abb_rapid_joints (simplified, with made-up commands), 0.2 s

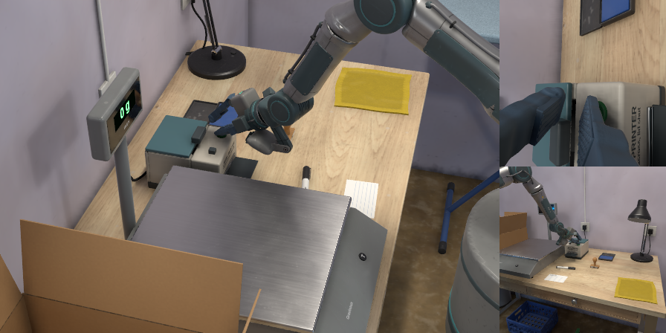R joints -22 60 92 0 -25 -89, 754 290 130, 73 30 -61, -57 -22 -79, 20. Torso joints 304. Camera -650 1007 1268, 68 -39 -62, -49 -87 0
MoveAbsJ [-21.8,60.2,92.1,-0.2,-24.6,-89.5], v10, fine, tool0;
g_MoveTo 19.8;
Set_torso [303.8];

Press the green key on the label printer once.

MoveAbsJ [-21.8,58.7,93.3,-0.1,-23.7,-89.7], v50, fine, tool0;
g_MoveTo 32.8;
